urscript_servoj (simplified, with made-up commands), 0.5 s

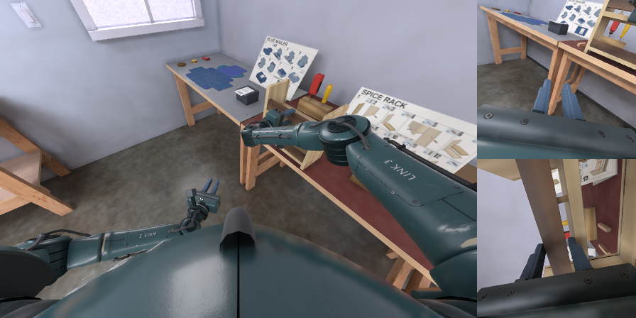R joints 79 2 -122 49 19 -99 32, 666 -212 987, 59 -81 0, 0 0 -100, 40. L joints 26 38 -84 99 -60 -55 -70, 464 101 810, 95 -25 -19, -25 -97 0, 20. Torso joints 436. Base. Head 0 49. Camera 108 0 1361, 66 0 -75, 0 -100 0
right: servoj([1.3723, 0.0268, -2.1212, 0.8545, 0.3237, -1.7314, 0.5542])
right: rq_move(162)
left: servoj([0.4587, 0.6599, -1.4663, 1.7221, -1.0479, -0.9548, -1.2142])
left: rq_move(209)
set_torso([0.436])
set_base([0.000, 0.000, 0.0000])
set_head([-0.0006, 0.8502])

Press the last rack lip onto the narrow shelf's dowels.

right: servoj([1.4556, 0.0558, -2.0842, 1.0102, 0.3330, -1.8363, 0.5166])
left: servoj([0.4593, 0.6587, -1.4663, 1.7199, -1.0470, -0.9541, -1.2145])
set_head([-0.0012, 0.8489])
